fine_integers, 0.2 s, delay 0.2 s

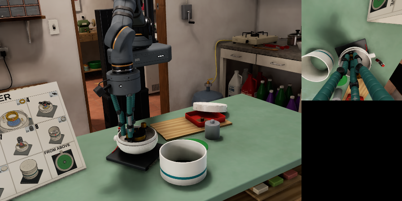R 612 -284 107, 0 0 -100, -56 -83 0, 16. Camera 1381 -588 499, -84 43 -33, 47 88 -6
61179,-28393,10721,30021,-9131,13,1582

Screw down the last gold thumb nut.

61225,-28266,10630,31073,4626,27,3082
